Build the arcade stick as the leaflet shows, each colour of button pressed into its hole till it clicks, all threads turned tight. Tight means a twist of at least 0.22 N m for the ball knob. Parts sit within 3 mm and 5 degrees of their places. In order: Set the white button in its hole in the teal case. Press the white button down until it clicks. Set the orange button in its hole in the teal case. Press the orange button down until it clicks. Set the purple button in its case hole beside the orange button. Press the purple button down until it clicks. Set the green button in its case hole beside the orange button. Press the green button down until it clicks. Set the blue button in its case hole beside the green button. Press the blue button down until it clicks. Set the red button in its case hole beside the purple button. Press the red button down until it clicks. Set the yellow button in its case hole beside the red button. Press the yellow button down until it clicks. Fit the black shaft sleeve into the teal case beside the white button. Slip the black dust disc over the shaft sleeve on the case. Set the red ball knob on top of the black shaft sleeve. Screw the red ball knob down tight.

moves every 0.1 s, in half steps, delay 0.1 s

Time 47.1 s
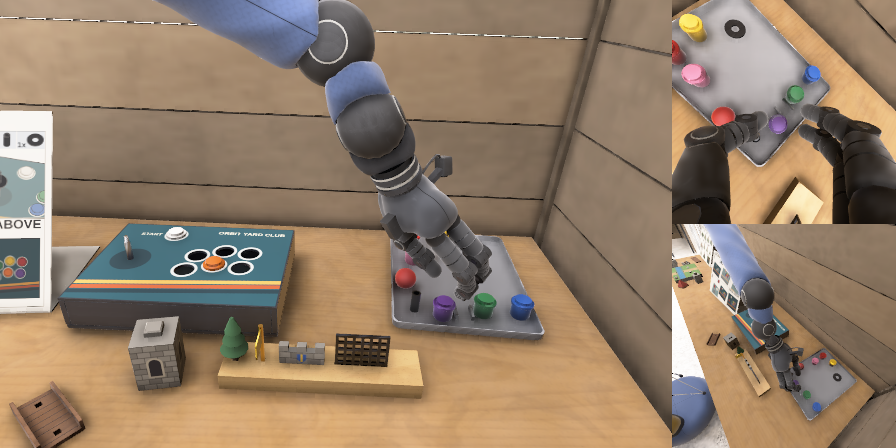C528 R543592386550585515556481419041t500467677i515531678m485531678e402472392

hold
hold
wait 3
R502522501
R505542503
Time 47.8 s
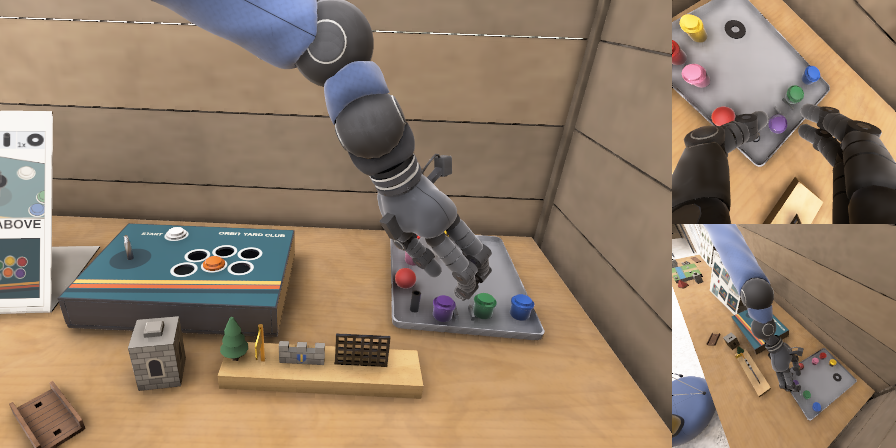C528 R544592386550585515556481419041t500467677i515531678m485531678e402474392

R504546501
R502538499e508524500
R499522498e508512500
hold
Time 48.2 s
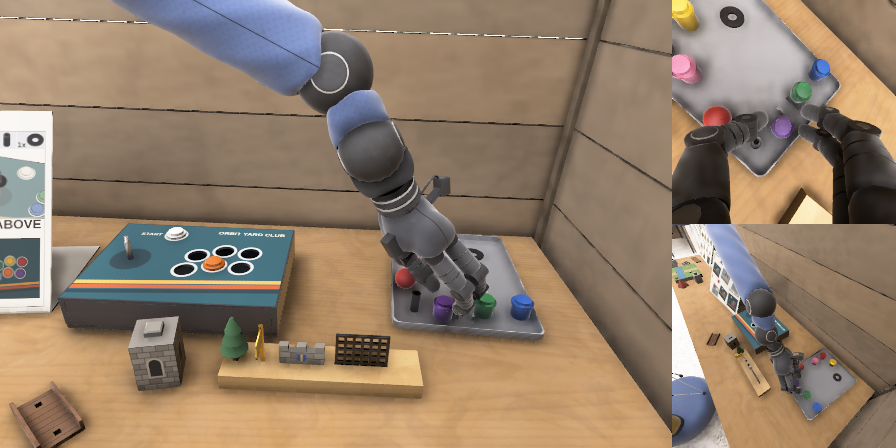C528 R544601387550585515556481419041t500467677i515531678m485531678e404478392

hold
Rt500504500i500496500m500495500
Rt500505500m500494500
Rt500505500i500495500m500494500
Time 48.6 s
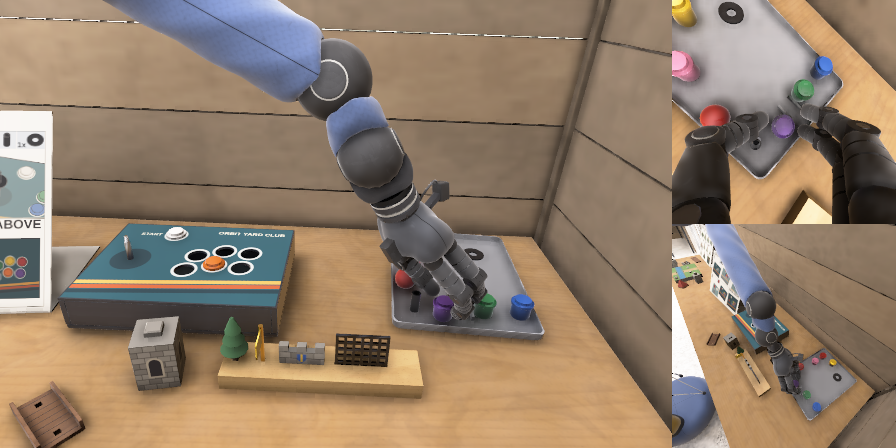C528 R544601387550585515556481419035t500470677i515529678m485528678e404478392

Rt500505500i500496500m500496500
Rt500502499i500499500m500498499
Rt500507498i500495499m500493498
Rt500501500i500499500m500498500
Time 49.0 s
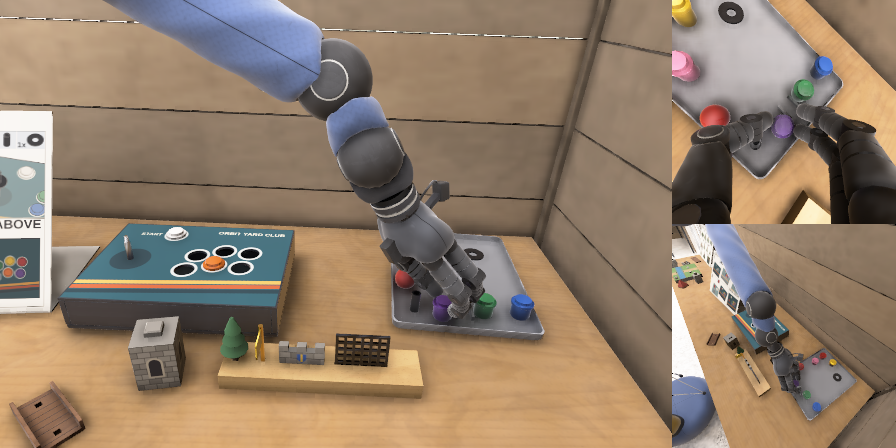C528 R544601387550585515556481419027t500475676i515525678m485524678e404478392

Rt500504499i500498499m500497499
Rt500506498i500497499m500494498
Rt500506498m500495498
Rt500504499m500495499
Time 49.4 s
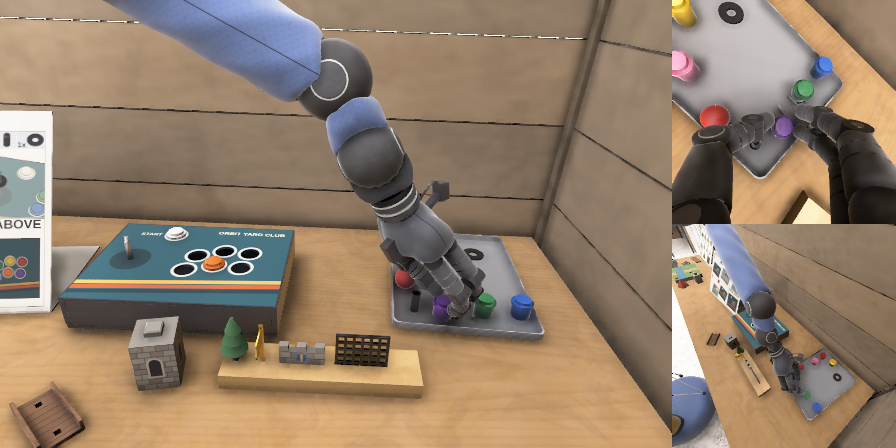C528 R544601387550585515556481419023t500477675i515522677m485524678e404478392

R498502501
R497502505
R496500507
R496500507t500501500i500501500m500496499
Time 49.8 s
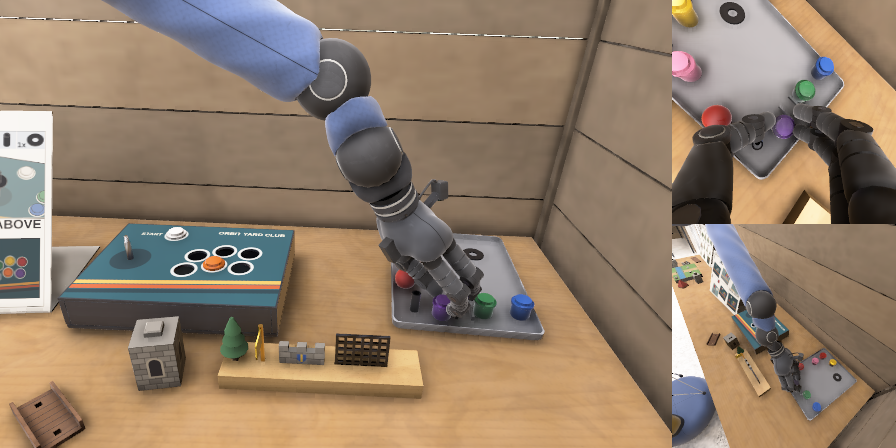C528 R544601388550585515556481419023t500477676i515521677m485524678e403478391

R497502505i500501500m500499500
Rt500499500m500501500
Rt500498500i500502500m500502500
Rt500497500i500503500m500503500
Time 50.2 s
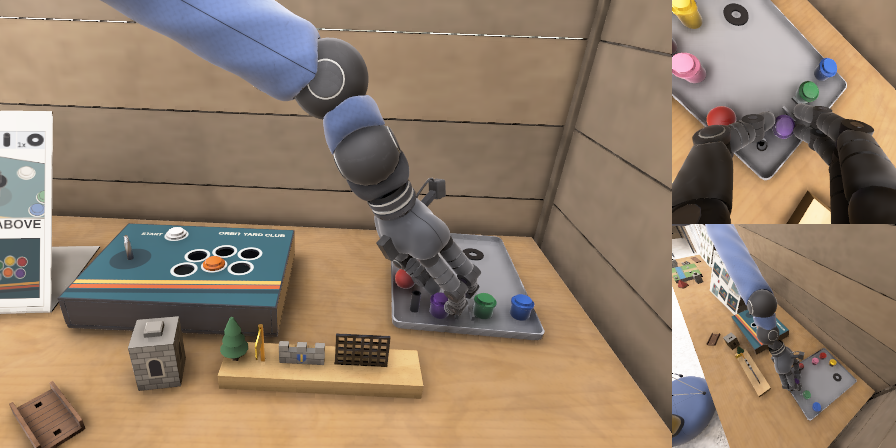C528 R543601389550585515556481419026t500476676i515522677m485525678e403478391

Rt500497500i500503500m500503500
hold
Rt500497500i500503501m500502500
Ri500503501
R499504498t500498500i500503501
R499510498t500503501i500498501m500495500
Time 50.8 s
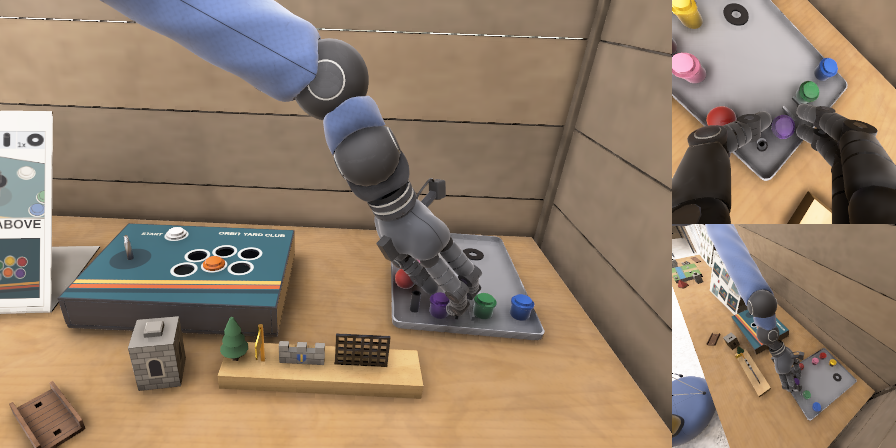C528 R543601389550585515556481419034t500471676i515527677m485529678e403479391

Rt500505499i500497500m500495499
Rt500502500i500498500m500497500
R499500496t500504499i500497499m500497499
Rt500508498i500494498m500493498
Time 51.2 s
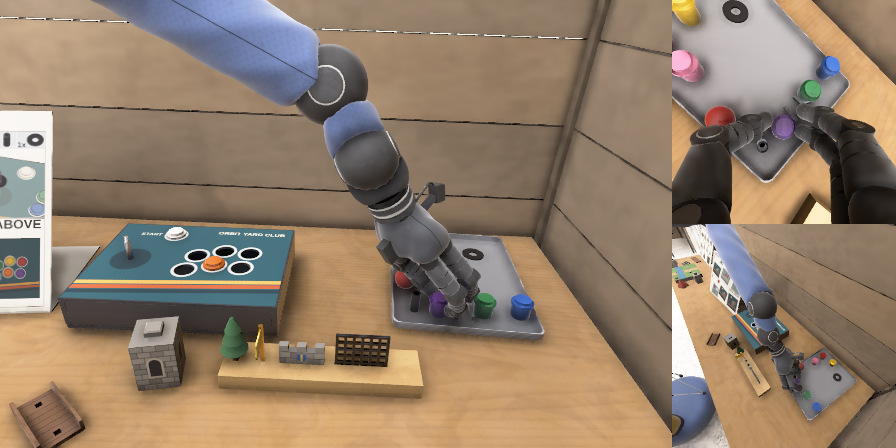C528 R543603389550585515556481419029t500474676i515525678m485526678e403479391

Rt500511497i500492498m500491498
Rt500508498i500495499
Rt500506498i500497500
Rt500503499i500501500m500492498
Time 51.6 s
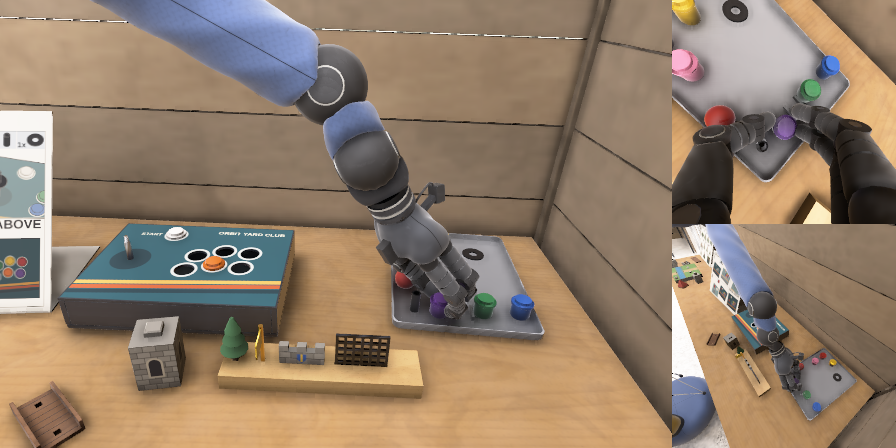C528 R543603389550585515556481419022t500478676i515518676m485526678e403479391

Rt500501500i500502501m500494498
Rt500500501i500503501m500495499
Ri500503501
Rt500500499i500503501m500496499
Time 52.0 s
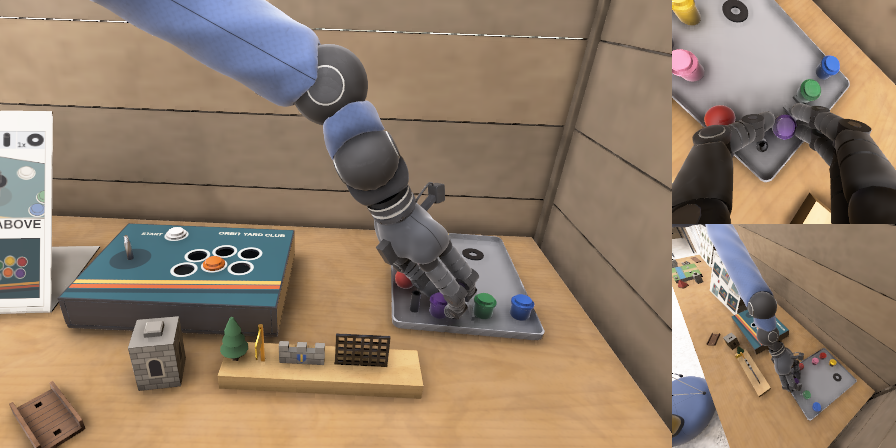C528 R543603389550585515556481419025t500475677i515520677m485526678e403479391

R499496498t500500499m500497499
R496470499i500502501
R487440499500498500500m500498500
R465424500500496500500t500503500i500500499m500497500e460446499
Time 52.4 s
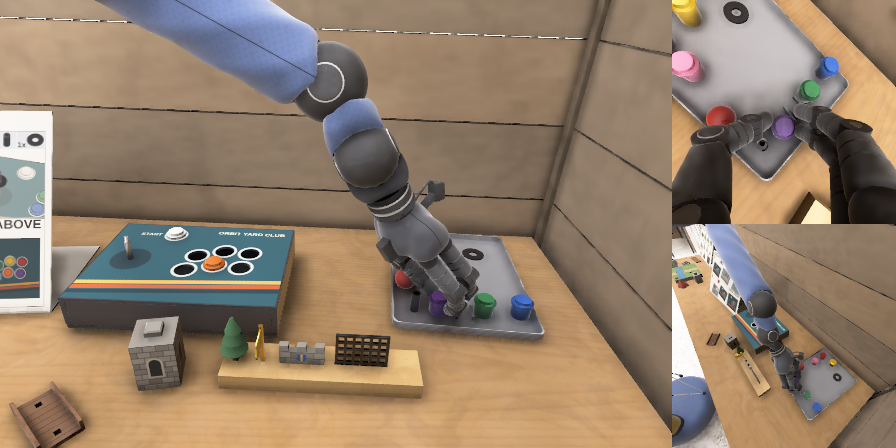C528 R543599389550585515556481420027t500474676i515522678m485525678e401476391

R442424502500492500500t500504499i500499499m500497499e444442493
R424432505500490500500e428446489
R416442505500490500500t500502499e420452483
R409456507500488500500t500501500i500501501e415462478
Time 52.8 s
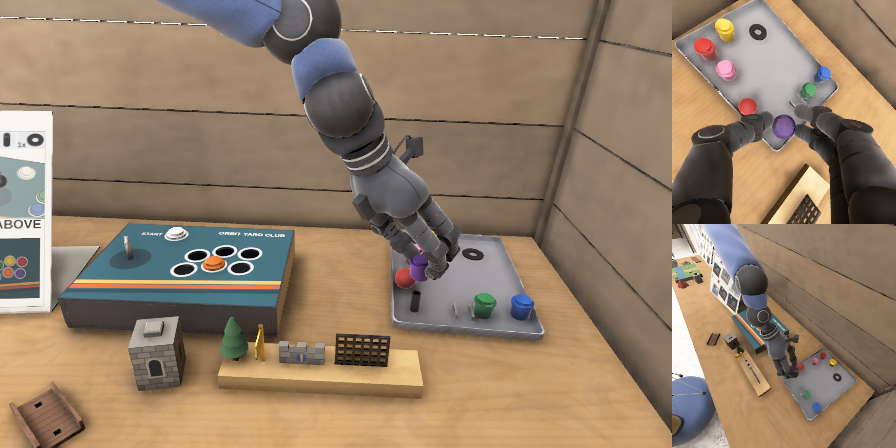C528 R530583390549585518561481423026t500475676i515522677m485525678e386464389

R400472507500488500500m500496499e409470474
R398486508500486500500t500503499i500499500e408482470
R396494509500486500500t500503499e407488466
R396500507500486500500i500499500e411492463
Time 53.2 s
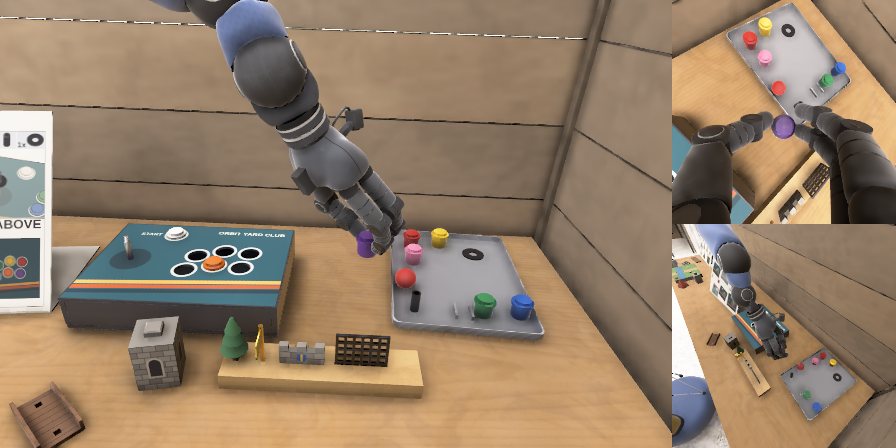C528 R509578392547585523568481429026t500475676i515522678m485525678e366459382

R396500507500486500500t500502500m500497500e409492459
R396502507500486500500t500501500i500501500e410494455
R396500509500486500500m500497499e411490450
R398508506500488500500m500498499e414496447
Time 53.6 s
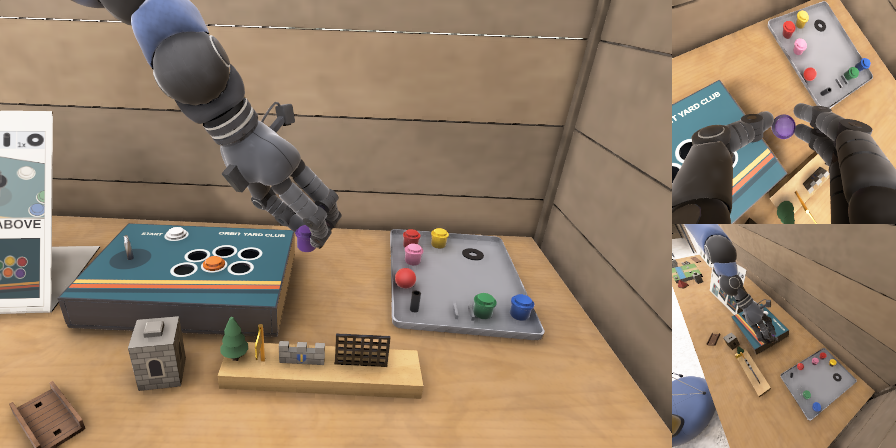C528 R486578394545585528575481437027t500475677i515522678m485525679e346457372

R404510506500488500500i500501500
R424524505500490500500t500501500
R447536505
R473528501
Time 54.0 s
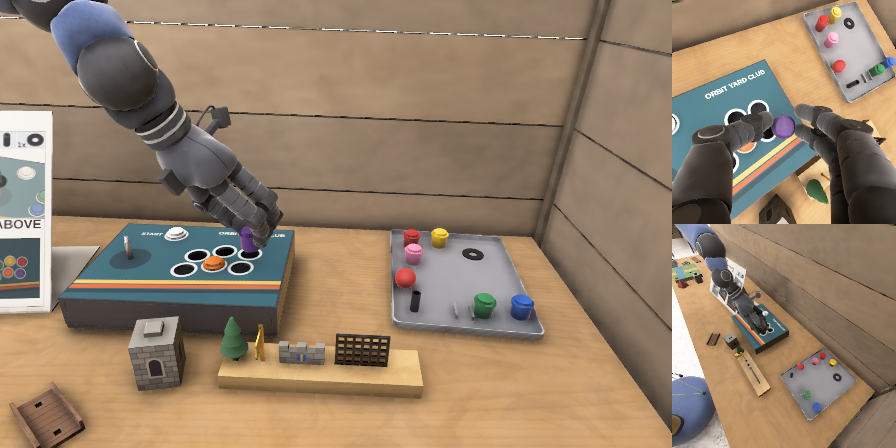C528 R468582396543585531580481443027t500474677i515523678m485525678e332460363

R491510498501498502500
hold
hold
hold
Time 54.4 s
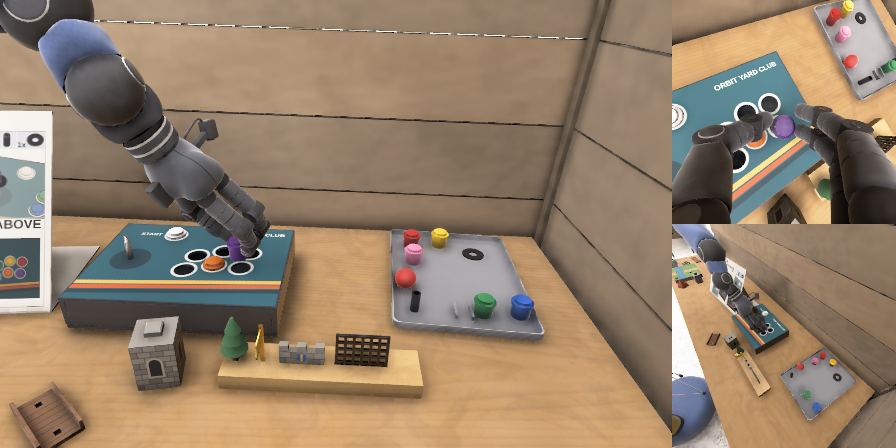C528 R466584396542585532581482444027t500474677i515523678m485525678e331461362

hold
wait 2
R499512498
R501522498
R501524498
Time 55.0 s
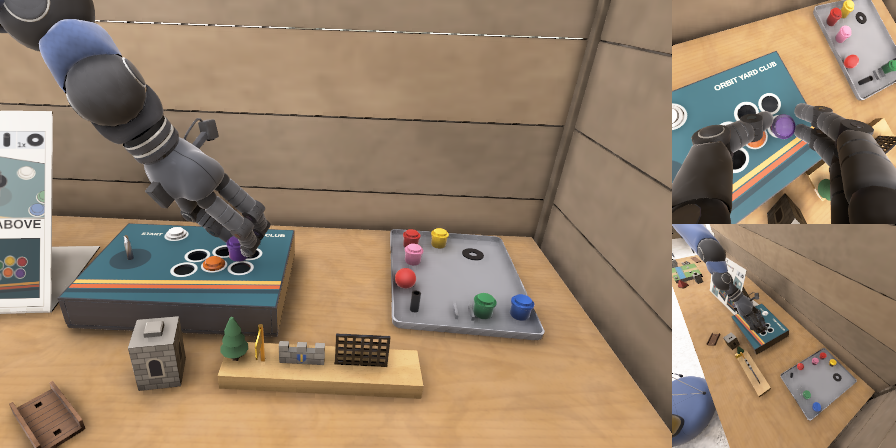C528 R466586396542585532581482444028t500474677i515523678m485525678e332463363

R501518498
R499516498500500500500
R499514498
R499510498
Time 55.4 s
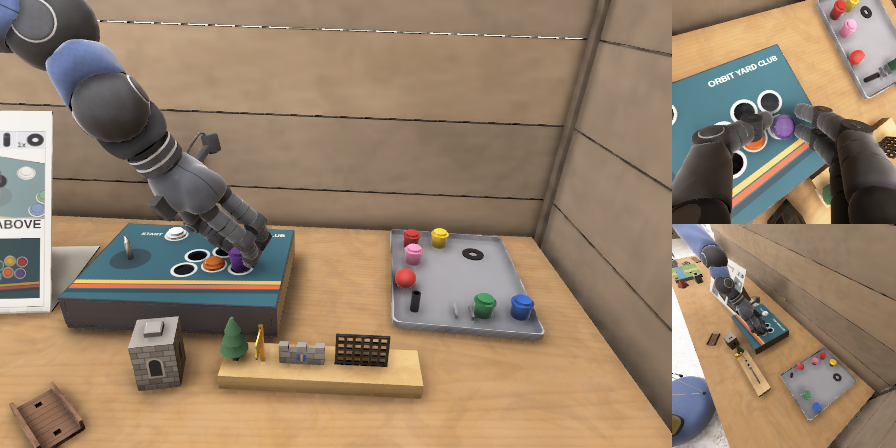C528 R466590396542585531580481444028t500474677i515523678m485525678e332466363

hold
hold
hold
Rt500501500m500499500
Rt500501500m500499500
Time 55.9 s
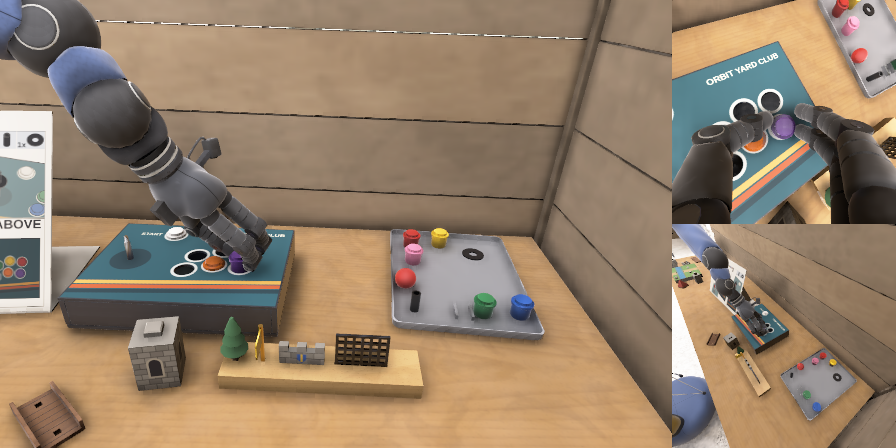C528 R466591396542585532580481444028t500474677i515523678m485525678e332467363

Rt500498500i500502500m500502500
Rt500497500i500503500m500503500
Rt500495500i500505500m500504500
Rt500495500i500505500m500504500
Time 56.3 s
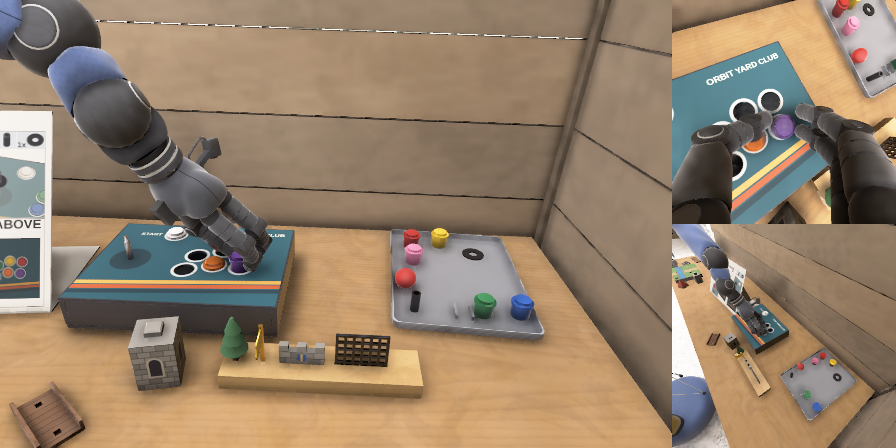C528 R466591396542585532580481444032t500472677i515525678m485527678e332467363

hold
Ri500503500
hold
hold
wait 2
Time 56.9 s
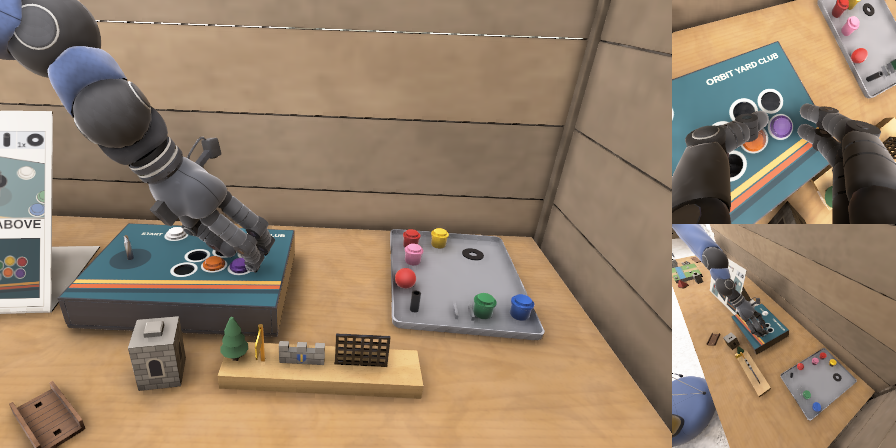C528 R466591396542585532580481444040t500468677i515531678m485531678e332467363

Rt500501499
hold
R498486499502502499500e501480502
R496464501503506503500e505458503
R491458507508512506500e502452499
R487474514513520511500
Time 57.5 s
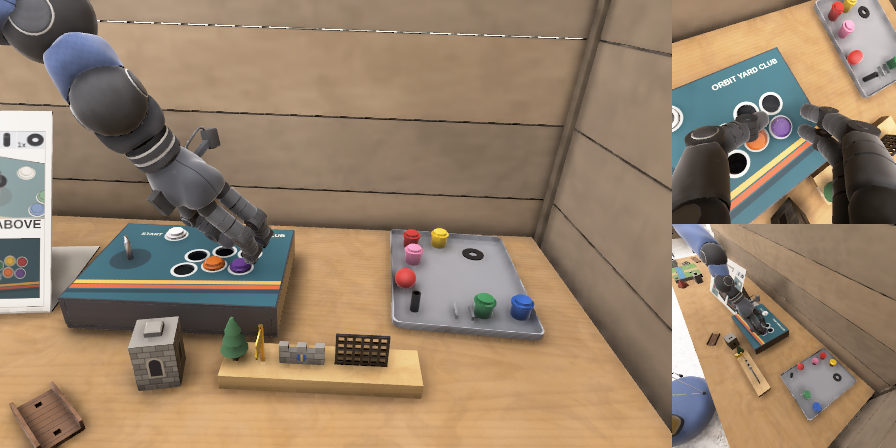C528 R465585397541585532578485440040t500469676i515531678m485531678e332460363

R485490519516524512500
R487498518514522513500
R489506513511518509500
R492514509508512506500
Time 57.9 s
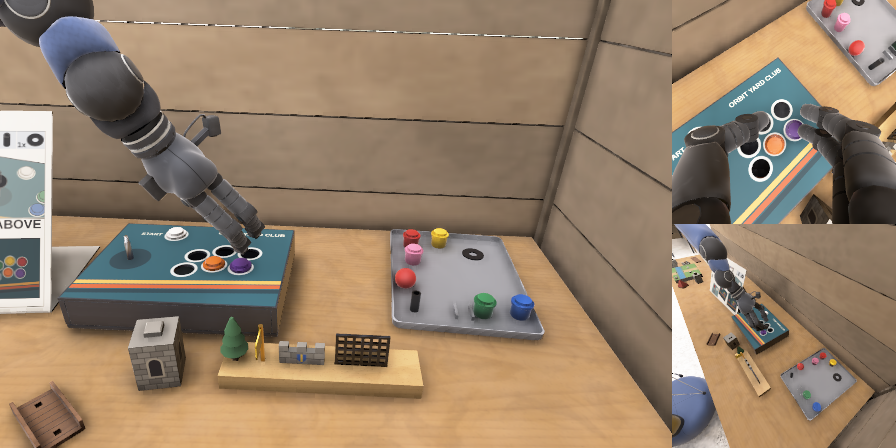C528 R463584401539585534568497427040t500468676i515531678m485531678e333456363

R495522504505506503500
R498528499
R501524496
R499514496
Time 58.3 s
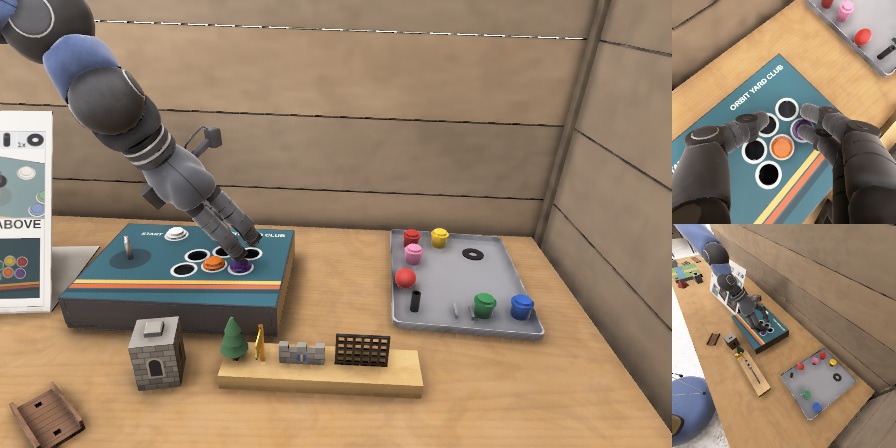C528 R462588402540585535566499425039t500468676i515531678m485529677e332460363

hold
hold
R515490496501502502500t500495500i500504500m500507502e521484515
R536472494501506502500m500509502
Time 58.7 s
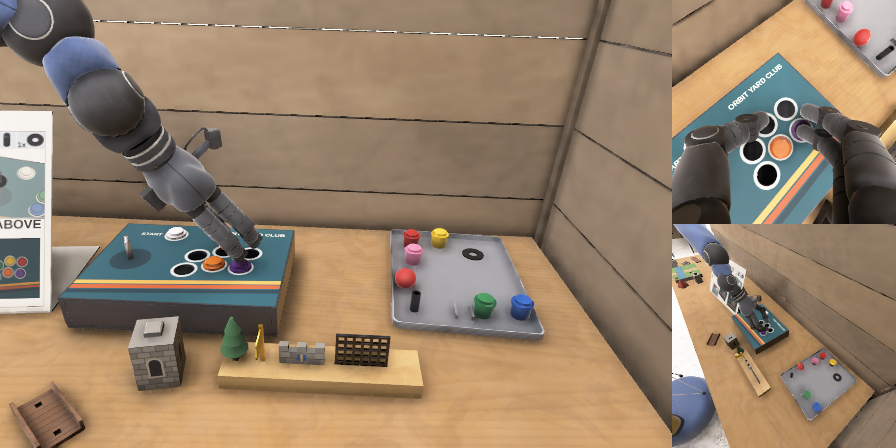C528 R463588402540585534566499425041t500467676i515531678m485530678e333459364

R570472489498510501500m500506501
R591486485496512499500t500499500m500501500
R603498483495512497500e581508552
R605500483495514497500
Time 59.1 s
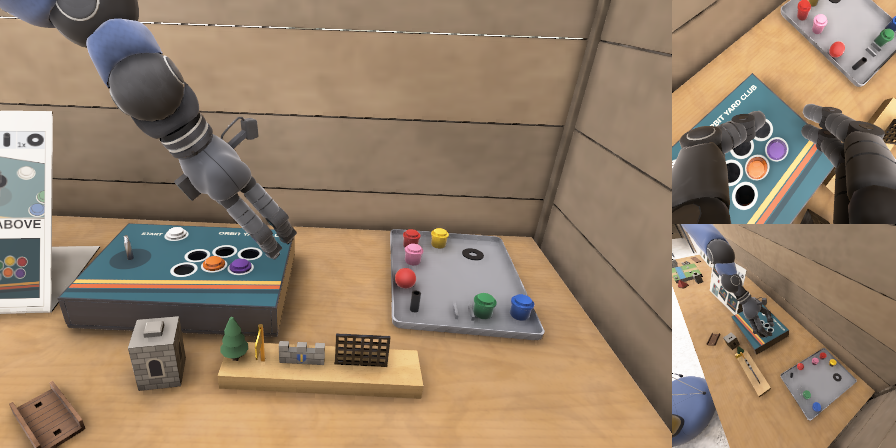C528 R481585400543586528560496420049t500464676i515534678m485536679e347457373

R605498481495514497500
R603498483495514497500
R603500483495514497500
R604500485495514497500e589516537
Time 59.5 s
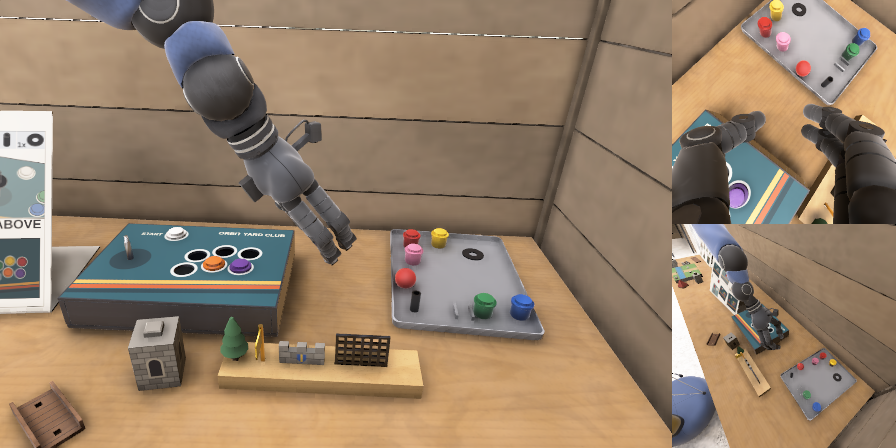C528 R503585396547586520551492414049t500464676i515534678m485536679e364461382

R604498485495512497500e588516533
R603498483495512497500e587518529
R603500483495514495500e587522527
R605500483495514495500
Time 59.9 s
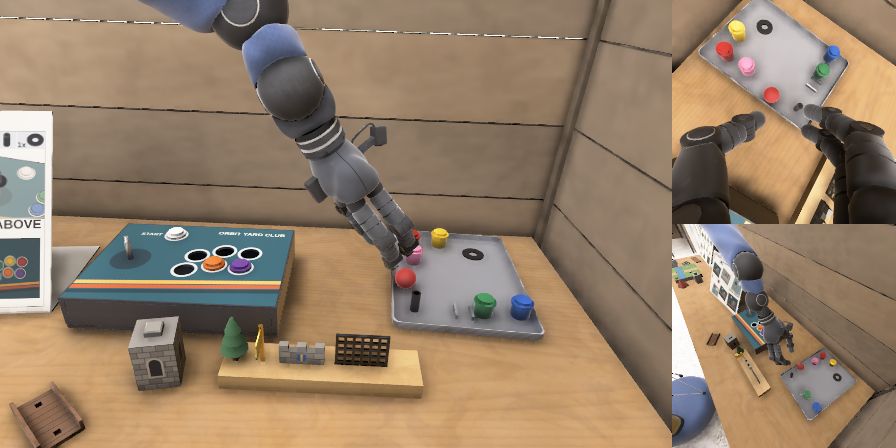C528 R526585393550586511542487410049t500464676i515534678m485536679e383464388

R603498483495514497500
R603500481495514497500
R601510484495512497500
R596520485495512497500
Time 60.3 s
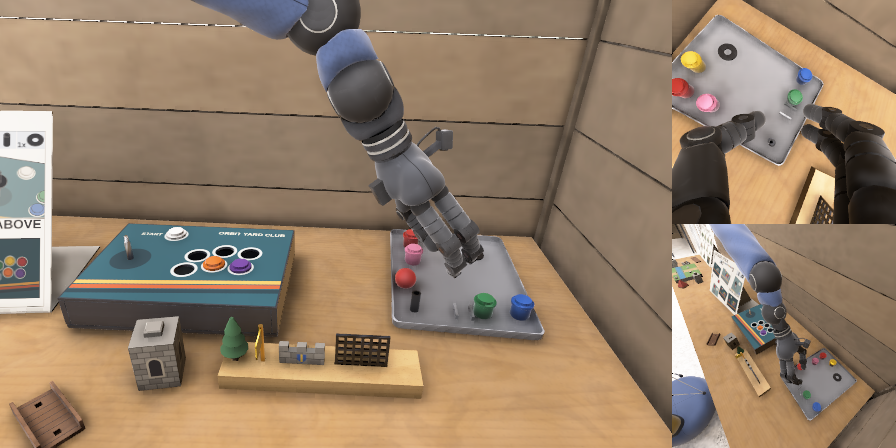C528 R548585390552585503533483407049t500464676i515534678m485536679e402469392

R575532487497508497500e576528505
R549538490499504498500e552530502
R523526493e529524500
R507508496e508512500
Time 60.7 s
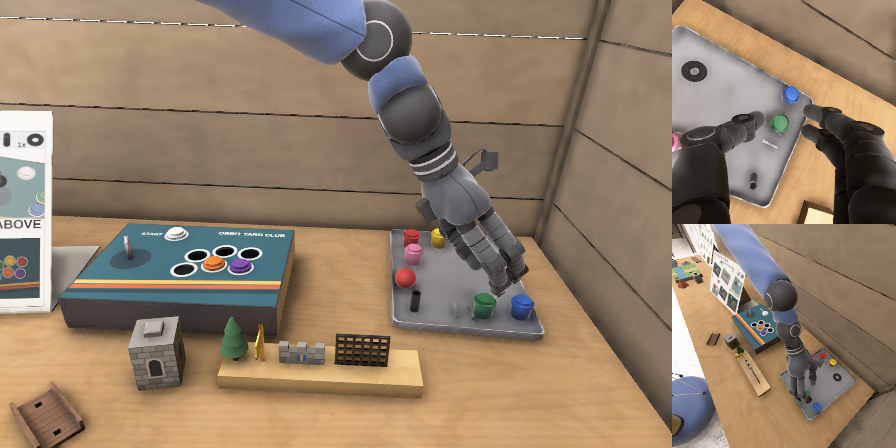C528 R560592389553585499529481406049t500464676i515534678m485536679e414474392

Re500504500
hold
hold
hold
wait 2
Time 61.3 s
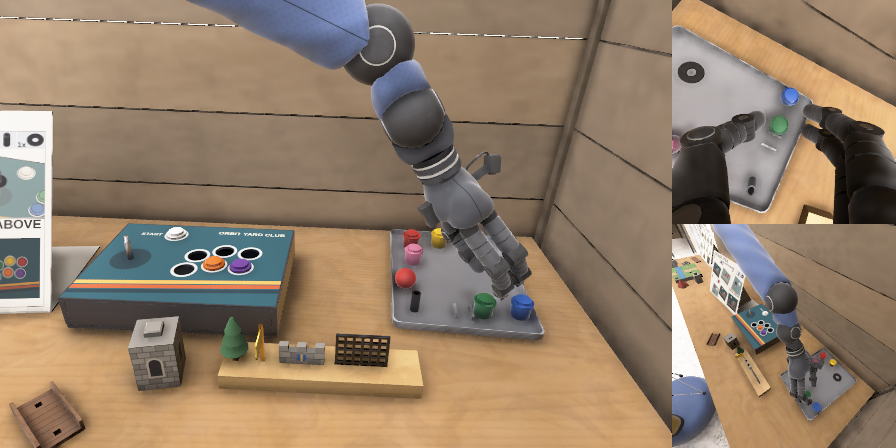C528 R560592389553584499529481406049t500464676i515534678m485536679e413475392

R503524497
R506548498t500504500i500496500m500495499
R506554498t500511500i500490500m500489499
R501544498t500505499i500496499m500495499
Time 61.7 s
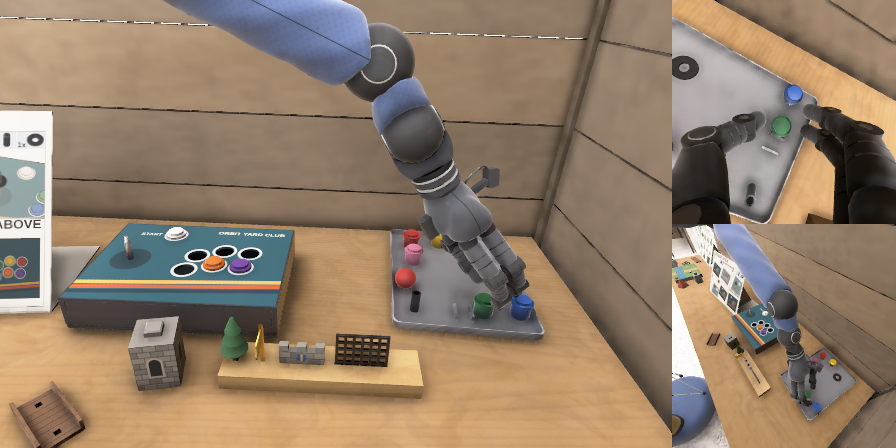C528 R561600389553585499529481406040t500468676i515531678m485531678e415480392

R499526498t500501500i500498500m500498500
Rt500501500i500499500m500499500
R501500496t500511497i500492498m500492498
Rt500502500i500498500m500498500
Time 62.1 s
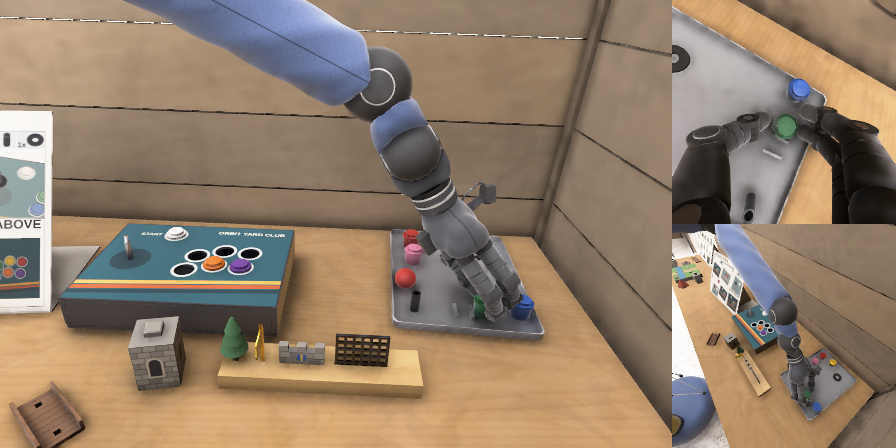C528 R561603389553585499529481406030t500473675i515526677m485526677e416482392

Rt500503500i500498500m500497500
Rt500509498i500494499m500491498
Rt500517494i500487496m500486496
Rt500514495i500490497m500487496
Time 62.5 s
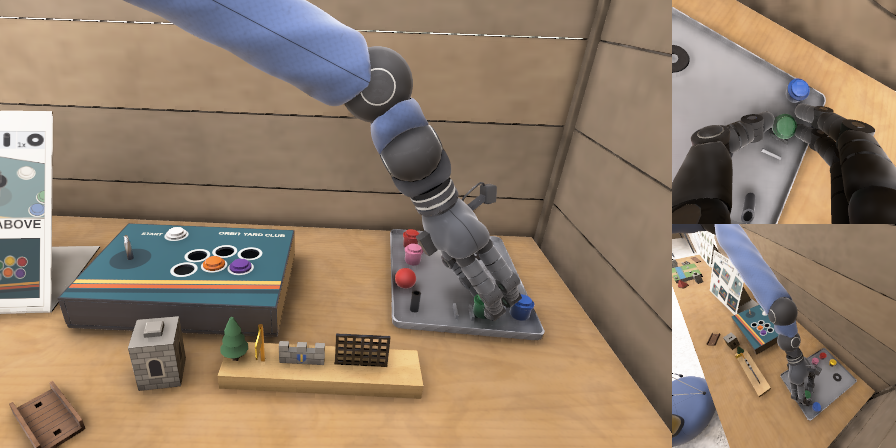C528 R561603389553585499529481406022t500478675i515519676m485526678e416482392

Rt500511497i500494499
Rt500504499i500501501m500488497
Rt500498501i500506503m500493499
Rt500497501i500508503m500495499
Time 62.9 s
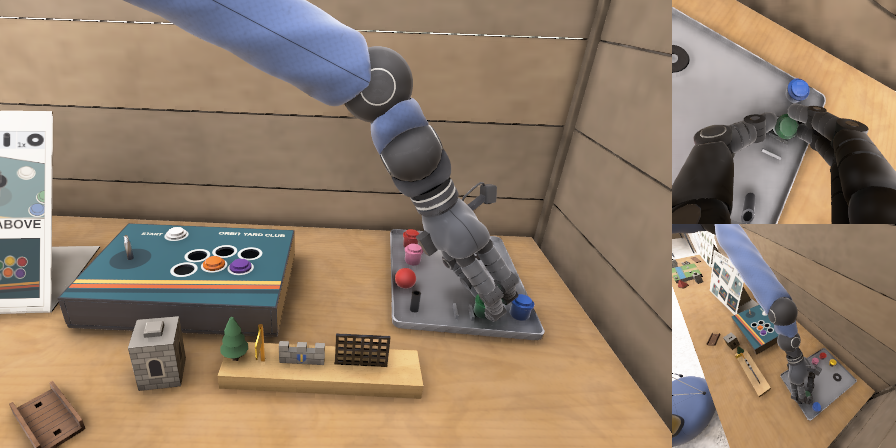C528 R561603389553585499529481406020t500478675i515516675m485527678e416482392

Rt500498501i500507502
hold
Rt500502500i500501500
R499494498
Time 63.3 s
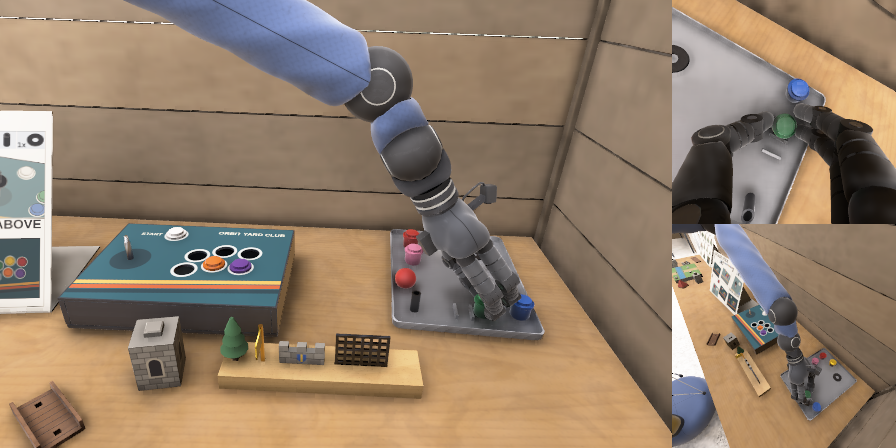C528 R561603389553585499529481406026t500475676i515522677m485526678e416482392

R493468498e492478502
R485438498500496500500t500501499e482460503
R461422503500488500500i500501500e457452502
R439422505500480500500t500501500m500497500
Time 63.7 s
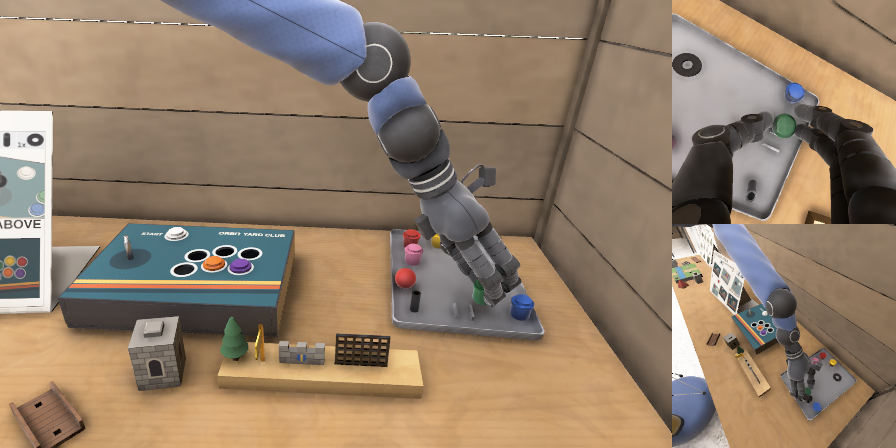C528 R557592389553585501533481407026t500475676i515522677m485525678e411475392

R421430508500474500500t500502500m500496499
R411440509500470500500t500503499i500499500
R405460510500468500500
R399476510500466500500t500503499
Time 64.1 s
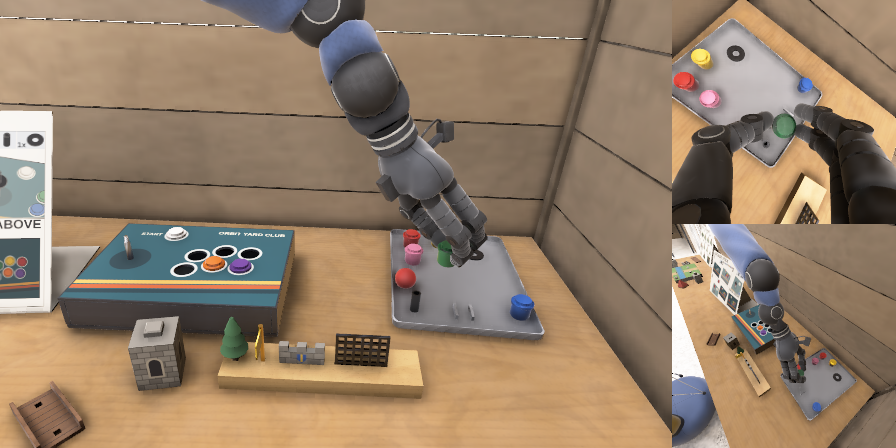C528 R539580392552584513551481416026t500475676i515522677m485525678e392468390

R395488511500464500500t500502500e415486480
R393496512500464500500e419486479
R395500511500464500500m500497499e426488480
R394502509501464502500t500502499i500501500
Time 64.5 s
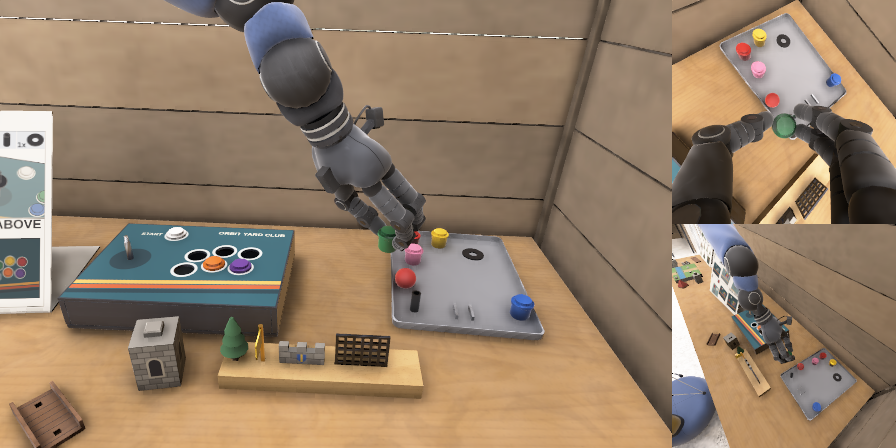C528 R516578395548584526571480433026t500475677i515522677m485525678e374465385

R393500510501464502500t500501499
R393500512501464502500t500501500m500498500
R396500513500464500500
R398500512500464500500t500503499i500499500m500496499e442482473
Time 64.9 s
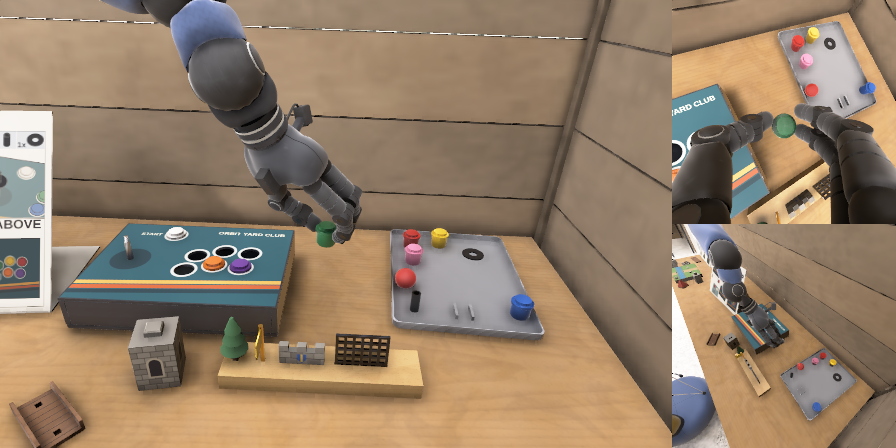C528 R493578398539584537586480454027t500475677i515523677m485526678e358463379

R395500511501464502500t500503499m500496499e449478473
R395500511501464502500t500502499e453474474
R395502511501464502500t500501500i500501500m500497499
R396500513501462502500
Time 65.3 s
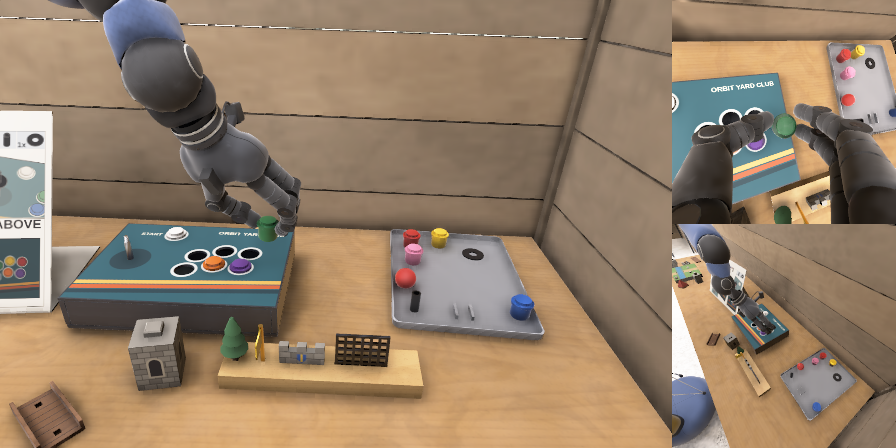C528 R471578401528584546596480478026t500475676i515522677m485525678e346458372

R397504511501464502500t500501500
R401512511501466502500t500501500m500498500
R421526508501474502500e469508478
R445536505501484502500e476522482
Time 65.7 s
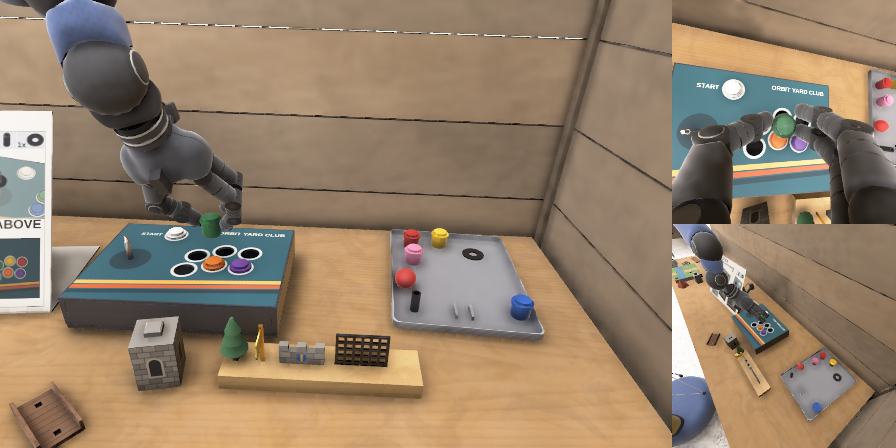C528 R450581404516584551598480501027t500474677i515523677m485525679e336458366

R473528501m500498499e490518493
Re499506498
hold
hold
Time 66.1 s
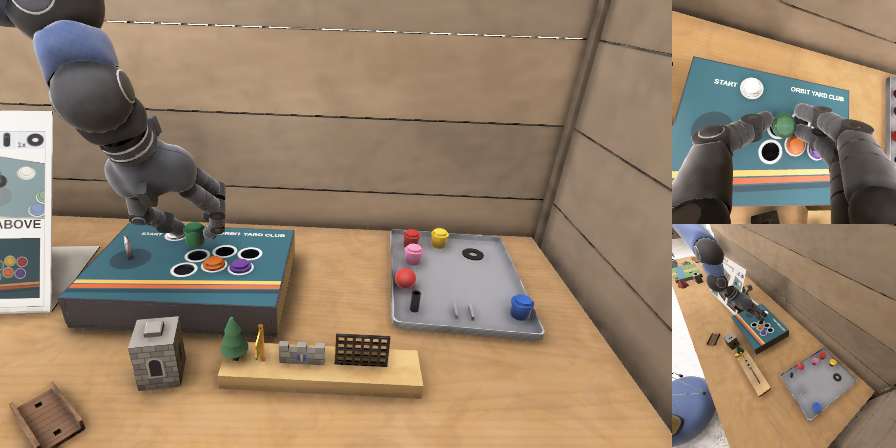C528 R447584404514584552598481504027t500474677i515523677m485525678e335460365

hold
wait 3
R499510496
R499520496
R501520496
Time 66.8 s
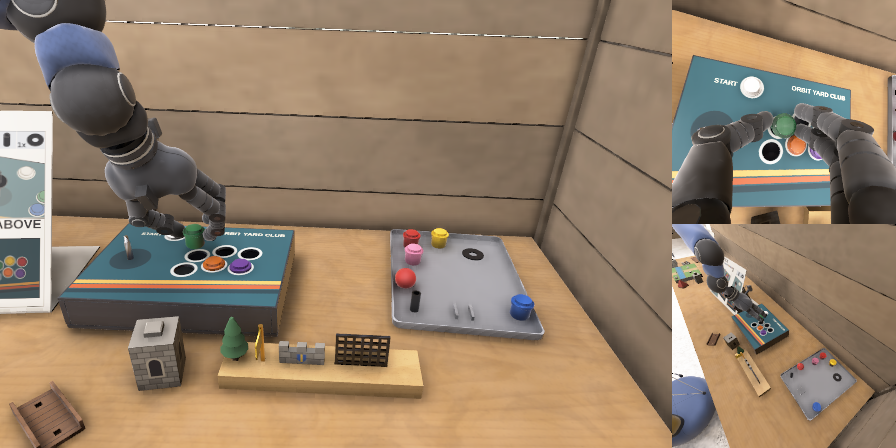C528 R446587404514584552598481504027t500474677i515523677m485525678e335462365

R501516498
R499512498
R499512498
R499512498
